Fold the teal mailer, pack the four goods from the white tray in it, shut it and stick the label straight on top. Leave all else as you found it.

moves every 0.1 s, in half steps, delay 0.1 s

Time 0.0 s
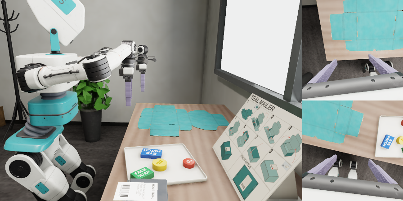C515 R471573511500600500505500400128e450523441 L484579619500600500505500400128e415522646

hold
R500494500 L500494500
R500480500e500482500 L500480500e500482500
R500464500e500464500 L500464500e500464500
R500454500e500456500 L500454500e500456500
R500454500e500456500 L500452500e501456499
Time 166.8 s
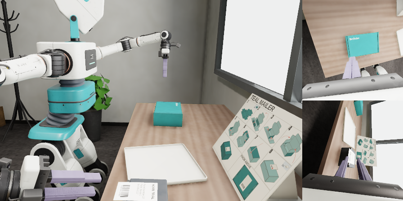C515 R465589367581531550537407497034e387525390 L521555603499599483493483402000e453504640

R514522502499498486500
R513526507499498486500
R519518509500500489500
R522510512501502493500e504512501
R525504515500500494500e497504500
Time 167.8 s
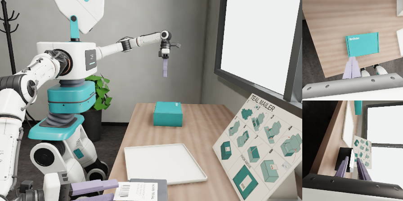C515 R476597373584518551521402499034e406533391 L521555603499599483493483402000e453505640

hold
R499500499500500500466
hold
hold
hold
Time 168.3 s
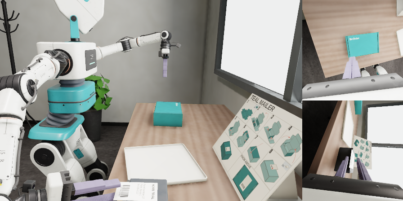C515 R476597373584518551521402499034e406533391 L521555603499599483493483402000e453505640

hold
hold
R500498500
R500486500
R496470499
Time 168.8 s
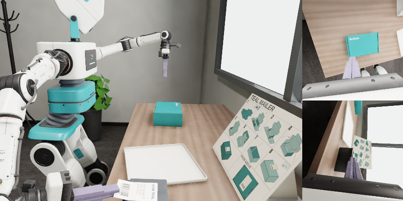C515 R476596373584518551521402499000e406533391 L521555603499599483493483402000e453505640

R484460491
R471454484
R462452479
R458450475e470474500
R454454474e482478499 Le497496500
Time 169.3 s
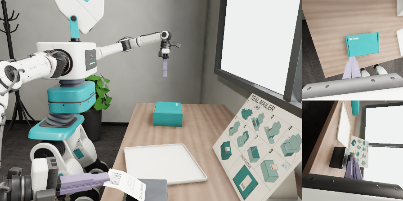C515 R470584369584518551521402499000e397525390 L521555603499599483493483402000e453505640

R449460472
R445466468
R443470467
R449478469
R458482475
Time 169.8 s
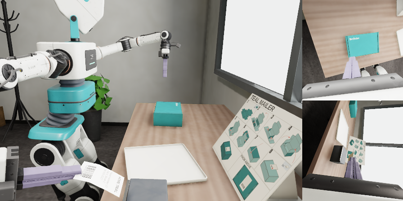C515 R455574360584518551521402500000e394523390 L521555603499599483493483402000e453504640

R464484480
R477488490
hold
hold
hold
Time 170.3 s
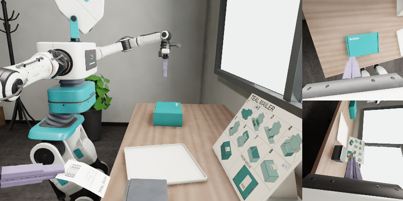C515 R448571357584518551521402499000e398528390 L521555603499599483493483402000e453504640

R500462497
R500422497
R497400500
R499398501
R500398500
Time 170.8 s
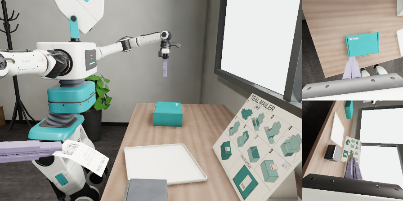C515 R448552356584518551521402500000e386512391 L521555603499599483493483402000e453504640

R500398500e481440518
R499398501
R500400500
R500432500
R500476500
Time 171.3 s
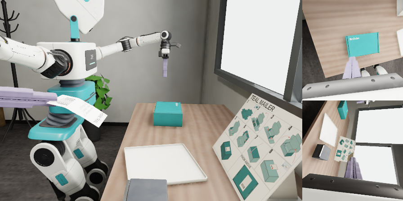C515 R448527356584519551522402500000e382499395 L521555603499599483493483402000e453504640

hold
hold
hold
B493500500
R500500500 B479500501
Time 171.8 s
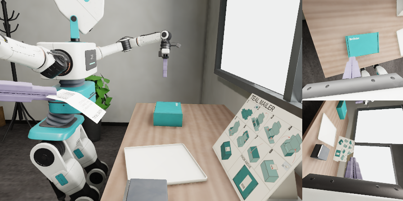C515 R448527356584518551521402499000e382499395 L521555603499599483493483402000e453504640

B463500501
B453500501
B449500501
B453500501
B463500501
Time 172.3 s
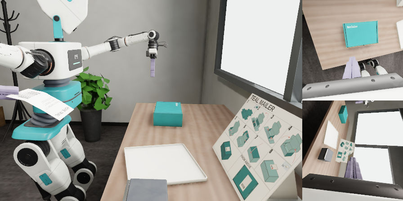C515 R426526357584518552521402500000e363499395 L498555604499599483494483402000e433504640

B479500500
hold
hold
hold
hold
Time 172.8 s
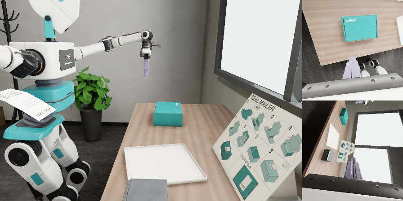C515 R419527357584518552521402499000e353499395 L491555604499599483494483402000e422504640

hold
hold
hold
R511504526508498500500 L519510488505522491500
R523510551517496499500 L541518476511542483500
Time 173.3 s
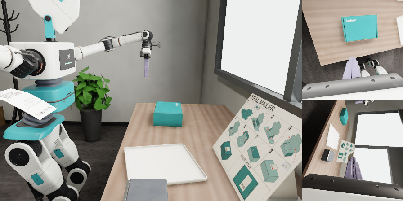C515 R420527359583516553521402497000e352498395 L492556603500599485487485402000e423504639

R529514563518496501500 L551524468512550481500
R529514565516496504500 L550524470512550481500
R530514568514496505500 L550522470511550480500
R533516574512494505500 L550520470511550480500
R534520578509494508500 L548520468512550478500e518502478
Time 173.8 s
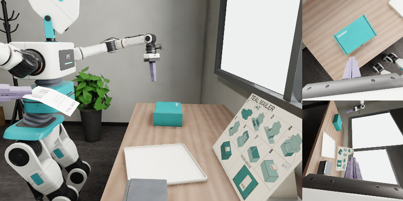C515 R427530376581510557523404484000e348491399 L505561595512599492445500416000e429506632

R536522579506494508500 L550522467512548478500e512502481
R536522582505492507500 L550520470511548480500
R537522586502492507500e509476511 L550520467511550480500
R540522589500490506500 L551520465512550478500
R540524592499490504500 L550520467512550478500
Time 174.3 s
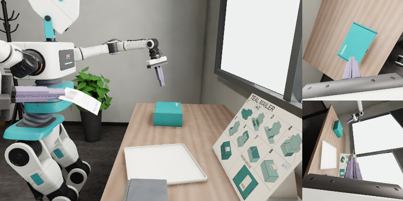C515 R437536399576513563531407482000e348484403 L518567586527596494415521452000e434508626

R542524593497490503500 L548520466511550480500
R542524596494490503500 L548520466511550480500
R542526599496488502500 L550520467511550480500
R542526599494488500500 L545518468511546480500
R545526599496490499500e525516485 L527512479507528487500
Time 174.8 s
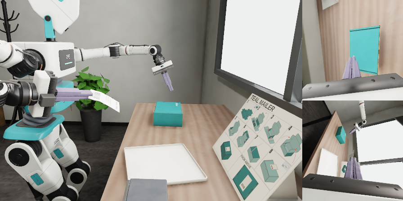C515 R449543426569517571535407488000e350483403 L532573577540591488409540499000e438514620

R545524602496490499500 Le500494497
R547526603496488496500
R547526603496488496500
R548526604496490496500
R548526604497492494500
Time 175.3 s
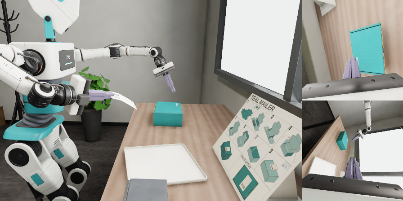C515 R461551455561518577533406496000e359492397 L534574576543589486410544507000e438515619

R548526604498492496500
R546526600498492496500
R540522580
R533516558500500497500
R530512550e527598506
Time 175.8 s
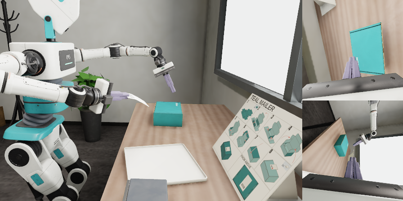C515 R473557483556517581529404500000e373527390 L534574576543589486410544506000e438515619

R532514554500502497500
R537516569
R540522580500502497500
R542520588
R542522588500504497500
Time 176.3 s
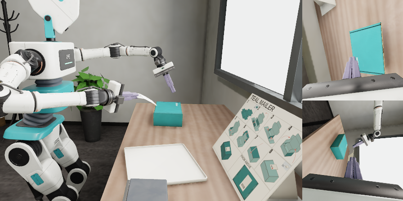C515 R482562500557515580526404499000e386541394 L534574576543589486410544506000e438514619

R545522587500506497500
R546526589499508499500
R549526589499510499500
R549528586497512500500
R544528585497514500500
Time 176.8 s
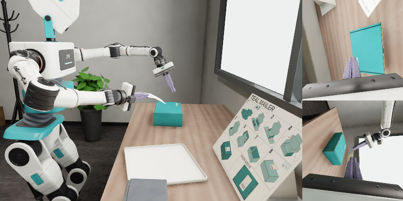C515 R494567526563513577524403497000e415540408 L534574576543589486410544506000e438514619

R544524582496516499500
R544524579497516500500
R543524578497518500500
R541524573497518500500e549508597
R540522569496518502500e541506597
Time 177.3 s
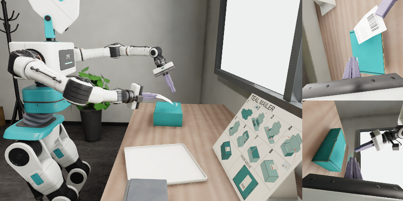C515 R506573549573514567522403496000e434542432 L534574576543589486410544506000e438514619

R538520565494520500500e531510596
R534520561494520500500e524510598
R532520557494520500500e515510596
R530518553492520500500e508512597
R521512536494516500500
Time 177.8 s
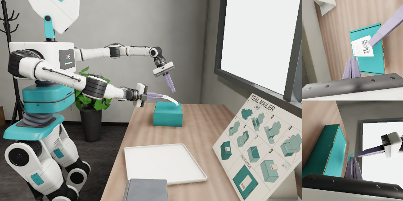C515 R516579566584516552521402497000e442544459 L534574576543589486410544506000e438514619

R509506514497508500500
hold
hold
hold
hold
R484518499501498501500 L506526481
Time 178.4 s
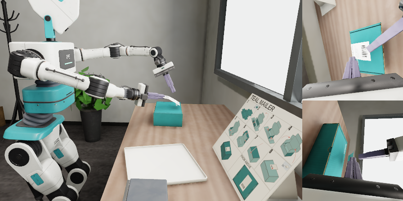C515 R518580569587517547520402498000e442546468 L534574576543589486410544506000e438514619

R472536498501496501500 L514552464
R474542498500496500500 L514564464501502501500
R483536501500496500500 L509562476
R490532502 L505560488
R497530500 L503556497
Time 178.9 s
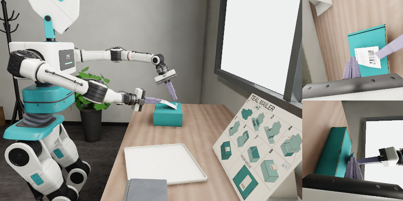C515 R513588569585518549521402498000e440552467 L537588569542590486410543508000e442523611

R500520500 L501546501
R500506500500500500514 L500532500
L499516499
hold
hold
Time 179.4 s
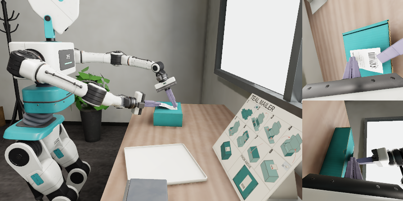C515 R513592569585518549521402499000e439554467 L537596569543589486410544507000e442526611

hold
hold
hold
hold
hold
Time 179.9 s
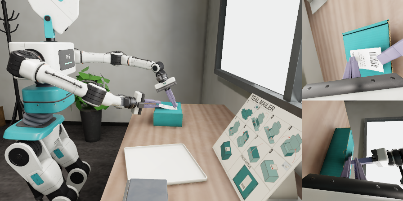C515 R512592569585518549521402498014e439554467 L537596569543589486411544507000e442526611

hold
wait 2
R499500499
R486500492e502494491
R474498481
R471496473
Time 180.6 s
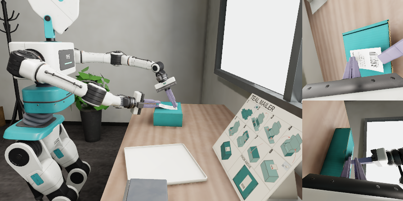C515 R511591568585518549521402498014e439553466 L537596569543589486411544507000e442526611

R476492464 L499508499
R485488451500502500500 L487496499
R492482438500504500500 L472486501
R494480432e496478439 L461486504
R494480432500502500500 L456496506
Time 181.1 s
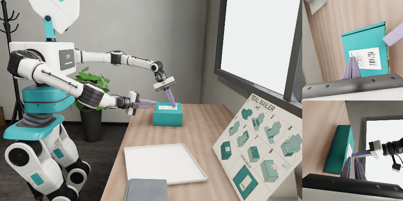C515 R505589556586518548521402498014e439551453 L534595568542590486410544508000e441525614

R494480432 L469516504
R495482435500504500540 L487524502
R498488460499502499540 L497516500
R500496489499500499540 L499510499
R501502501500500500540
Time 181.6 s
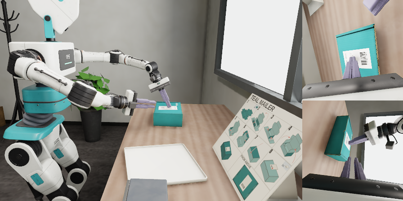C515 R504583540587518546521402498014e436546438 L528596569543589486411544507000e438525621

R501502501500502500540
R501502499500500500536
R500502500
hold
hold
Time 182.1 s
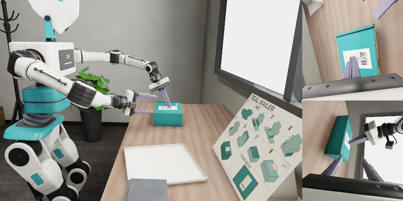C515 R504584540587518546521402499080e436547438 L528596569543589486411544507000e438525621

hold
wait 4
L496506499e499494501
L486496501
L470484503
L461484504
